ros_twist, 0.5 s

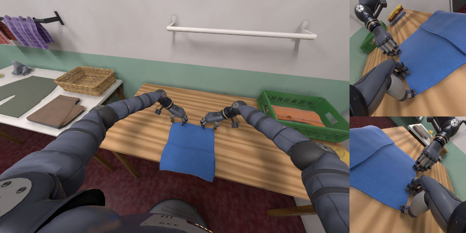R 605 -84 17, 0 4 -100, 0 100 4, 41, tips 15 18 124, 21 74 125, 4 75 125, -13 73 122, -28 75 109. L 600 113 17, 0 -3 -100, 0 100 -3, 46, tips 15 -15 124, 21 -76 125, 4 -77 125, -13 -75 122, -28 -77 109. Base. Head 14 48. Camera 124 19 617, 65 16 -74, 24 -97 0

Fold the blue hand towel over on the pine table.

right_twist: {linear: {x: -0.001, y: 0.007, z: -0.002}, angular: {x: 0.00, y: 0.00, z: 0.00}}
right_gripper: {position: 0.013}
right_thumb: {thumb_x: 0.000, thumb_y: 0.027, thumb_z: -0.007}
right_index: {index_x: 0.000, index_y: -0.017, index_z: -0.005}
right_middle: {middle_x: 0.000, middle_y: -0.012, middle_z: -0.004}
right_ring: {ring_x: 0.000, ring_y: -0.008, ring_z: 0.000}
right_little: {little_x: 0.000, little_y: -0.009, little_z: 0.000}
left_twist: {linear: {x: 0.001, y: -0.009, z: 0.000}, angular: {x: 0.00, y: 0.00, z: 0.00}}
left_gripper: {position: 0.015}
left_thumb: {thumb_x: 0.002, thumb_y: -0.028, thumb_z: -0.005}
left_index: {index_x: 0.000, index_y: 0.019, index_z: -0.002}
left_middle: {middle_x: 0.000, middle_y: 0.015, middle_z: -0.001}
left_ring: {ring_x: 0.000, ring_y: 0.007, ring_z: 0.000}
left_little: {little_x: 0.000, little_y: 0.010, little_z: 0.000}
cmd_vel: {linear: {x: 0.000, y: 0.000}, angular: {z: 0.000}}
head: {pan: 0.00, tilt: 0.00}
